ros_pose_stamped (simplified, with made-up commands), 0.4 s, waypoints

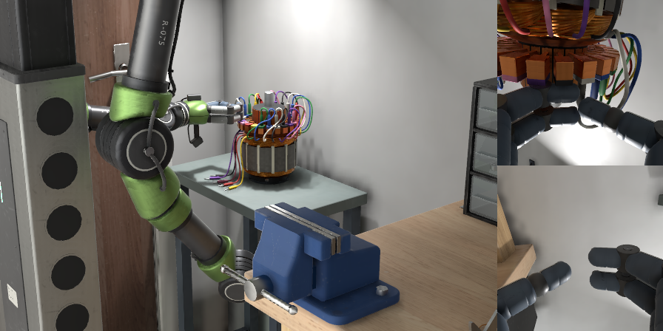R 391 -283 -2, 100 7 0, -7 100 1, 14, tips 0 -16 130, 12 15 131, -12 15 131. L 494 222 169, 93 -36 -1, 36 93 0, 0, tips 0 7 126, 12 -9 130, -12 -7 130. Base. Camera -619 -1354 672, 55 77 -32, 81 -59 -1
right_pose: {position: {x: 0.3913, y: -0.2832, z: -0.0017}, orientation: {x: -0.021, y: 0.708, z: 0.025, w: 0.706}}
right_gripper: {position: 0.0144}
right_thumb: {thumb_x: 0.0000, thumb_y: -0.0163, thumb_z: 0.1299}
right_index: {index_x: 0.0115, index_y: 0.0154, index_z: 0.1307}
right_middle: {middle_x: -0.0115, middle_y: 0.0151, middle_z: 0.1306}
left_pose: {position: {x: 0.4940, y: 0.2225, z: 0.1694}, orientation: {x: 0.132, y: 0.699, z: -0.130, w: 0.691}}
left_gripper: {position: 0.0000}
left_thumb: {thumb_x: 0.0000, thumb_y: 0.0075, thumb_z: 0.1264}
left_index: {index_x: 0.0115, index_y: -0.0090, index_z: 0.1295}
left_middle: {middle_x: -0.0115, middle_y: -0.0074, middle_z: 0.1296}
base: {forward: 0.0000, left: 0.0000, turn_left: 0.000}

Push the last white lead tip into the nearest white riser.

right_pose: {position: {x: 0.3905, y: -0.2830, z: -0.0013}, orientation: {x: -0.022, y: 0.707, z: 0.025, w: 0.706}}
right_thumb: {thumb_x: 0.0000, thumb_y: -0.0162, thumb_z: 0.1300}
right_index: {index_x: 0.0115, index_y: 0.0153, index_z: 0.1308}
right_middle: {middle_x: -0.0115, middle_y: 0.0152, middle_z: 0.1307}
left_pose: {position: {x: 0.4669, y: 0.2312, z: 0.1745}, orientation: {x: 0.111, y: 0.702, z: -0.108, w: 0.695}}
left_gripper: {position: 0.0148}
left_thumb: {thumb_x: 0.0000, thumb_y: 0.0167, thumb_z: 0.1294}
left_index: {index_x: 0.0115, index_y: -0.0154, index_z: 0.1301}
left_middle: {middle_x: -0.0115, middle_y: -0.0161, middle_z: 0.1306}
base: {forward: -0.0002, left: -0.0001, turn_left: 0.000}
